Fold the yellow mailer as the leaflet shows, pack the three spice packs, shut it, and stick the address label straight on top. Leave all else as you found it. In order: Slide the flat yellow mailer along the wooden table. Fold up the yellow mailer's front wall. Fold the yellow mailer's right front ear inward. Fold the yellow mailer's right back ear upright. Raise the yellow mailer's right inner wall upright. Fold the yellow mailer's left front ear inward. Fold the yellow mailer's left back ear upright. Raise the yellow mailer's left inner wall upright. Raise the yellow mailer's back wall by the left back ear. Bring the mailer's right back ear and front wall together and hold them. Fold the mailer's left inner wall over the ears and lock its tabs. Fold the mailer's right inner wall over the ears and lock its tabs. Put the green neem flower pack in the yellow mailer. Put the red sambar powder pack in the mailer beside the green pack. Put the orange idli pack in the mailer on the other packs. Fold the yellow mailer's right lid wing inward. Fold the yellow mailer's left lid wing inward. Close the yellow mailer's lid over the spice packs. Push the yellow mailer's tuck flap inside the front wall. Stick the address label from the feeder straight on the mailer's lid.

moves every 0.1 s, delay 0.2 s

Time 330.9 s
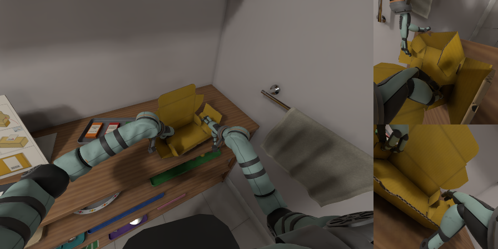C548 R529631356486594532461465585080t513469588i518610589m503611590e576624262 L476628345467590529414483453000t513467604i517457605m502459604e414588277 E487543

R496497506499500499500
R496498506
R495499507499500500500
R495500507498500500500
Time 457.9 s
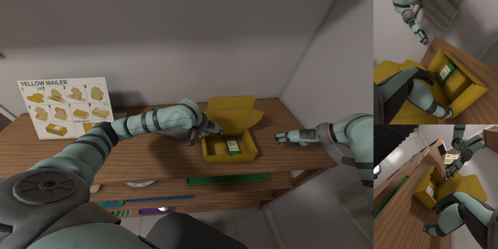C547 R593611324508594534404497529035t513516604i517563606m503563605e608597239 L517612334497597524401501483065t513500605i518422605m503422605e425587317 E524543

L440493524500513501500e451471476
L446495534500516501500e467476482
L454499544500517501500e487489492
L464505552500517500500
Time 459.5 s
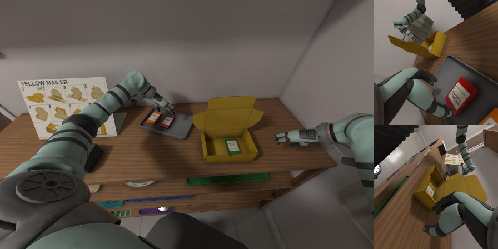C547 R593611324508594534404498529035t513516604i517563606m503563605e608597239 L468617382508597523407500536065t513500605i518422605m503422605e414577317 E524543

hold
hold
hold
L501510498
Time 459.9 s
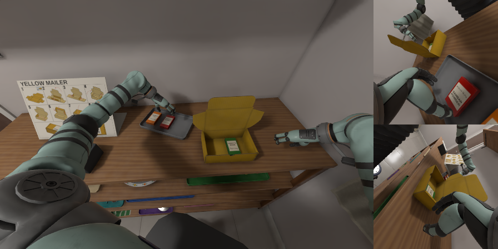C547 R593611324508594534404498529035t513516604i517563606m503563605e608597239 L469617381508597522407500536065t513500605i518422605m503422605e414577317 E524543

L502522497
L502526497
L501525498
L501523498
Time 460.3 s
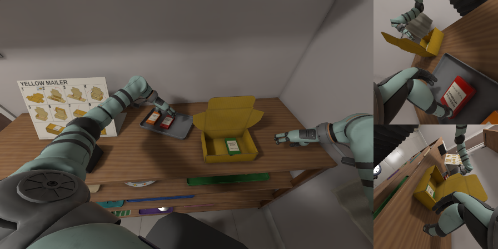C547 R593611324508594534404498529035t513516604i517563606m503563605e608597239 L469624381509597522407500536065t513500605i518422605m503422605e415580316 E524543

L500519498
L500513498
L500507499
L500503499
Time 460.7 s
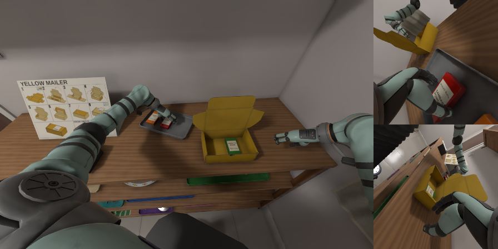C547 R593611324508594534404498529035t513516604i517563606m503563605e608597239 L469634381509597522407500536065t513500605i518422605m503422605e418585315 E524543

hold
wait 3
L500497498
hold
hold
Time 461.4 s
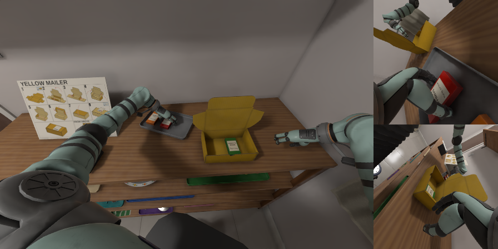C547 R593611324508594534404498529035t513516604i517563606m503563605e608597239 L469636381508597522407500536065t513500605i518422605m503422605e419586315 E524543

hold
Lt500496500i500505500m500505500
hold
Lt500496500i500505500m500505500
Lt500496500i500505500m500505500
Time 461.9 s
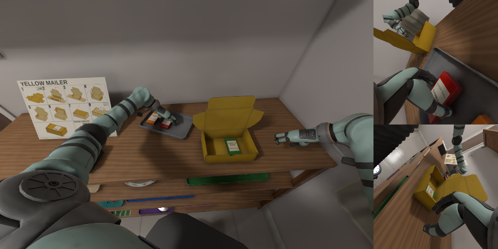C547 R593611324508594534404498529035t513516604i517563606m503563605e608597239 L469636381508597522407500536061t513498605i518424605m503424605e418586315 E524543

Lt500496500i500505500m500505500
Lt500496500i500505500m500505500
Lt500496500i500505500m500505500
Lt500501500i500502500m500501500
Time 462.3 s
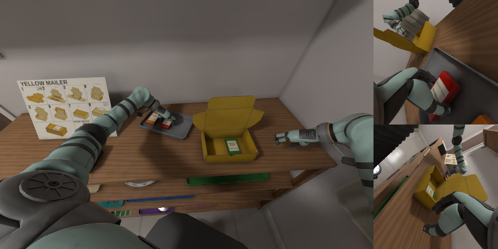C547 R593611324508594534404498529035t513516604i517563606m503563605e608597239 L469636381508597522407500536050t513494605i518431605m503431605e418586315 E524543

Lt500493500i500504500m500502500
Lt500484499i500508499m500504499
Lt501477497i500512498m500506498
Lt501479497i499512498m500507498
Lt501478497i499514498m500509499
Lt501479497m500509499
hold
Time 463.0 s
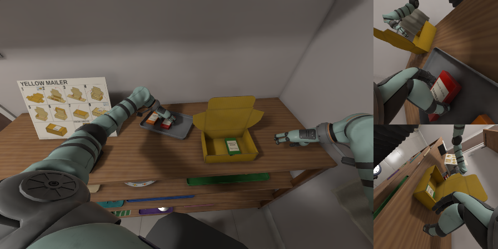C547 R593611324508594534404498529035t513516604i517563606m503563605e608597239 L469636381508597522407500536047t513492605i518432605m503432605e418586315 E524543

hold
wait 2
L500492499
L500482499
L500468498
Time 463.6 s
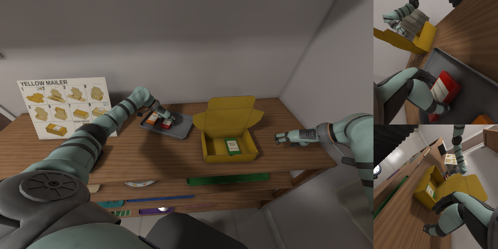C547 R593611324508594534404498529035t513516604i517563606m503563605e608597239 L469636381508597522407500536047t513492605i517433605m503432605e418586315 E524543

L500454498
L500459499
L500479499
hold
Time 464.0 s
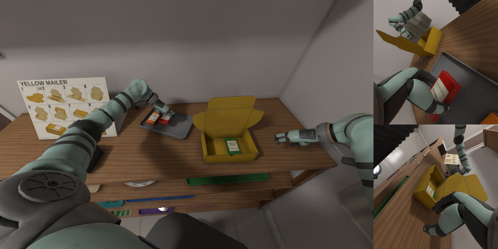C547 R593611324508594534404498529035t513516604i517563606m503563605e608597239 L469623381508597523407500536047t513492605i517433605m503432606e415580315 E524543

hold
hold
L506490475500494500500
L512483451500488500500
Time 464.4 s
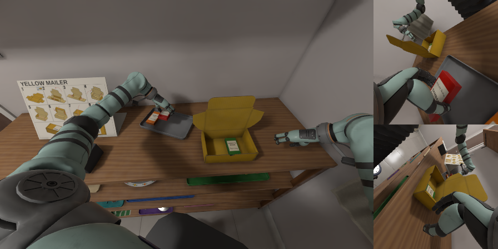C547 R593611324508594534404498529035t513516604i517563606m503563605e608597239 L469618381508597522407500536047t513492605i517433605m503432606e414578316 E524543

L514480442500487500500
L516481442500487499500
L523485445499486499500
L530489449499485499500
